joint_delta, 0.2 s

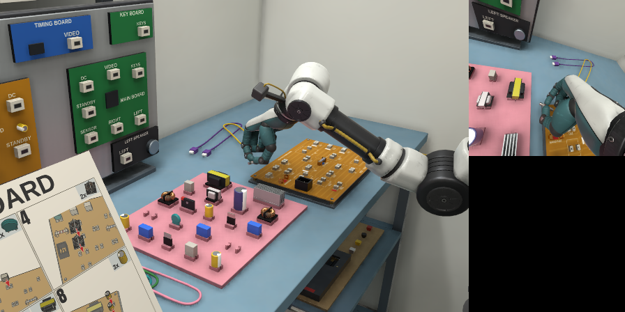R joints 29 19 98 2 -90 49, 560 -373 51, 11 20 -97, 69 -72 -6, 0, tips 18 35 106, 19 51 108, 7 45 66, -10 42 59, -21 41 53. Torso joints 283. Base. Camera 420 589 489, 17 -90 -40, -98 -20 3

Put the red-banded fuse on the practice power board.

R433589578643510467501t500503499i501496497m500500499r500500500l500500500 B500500500
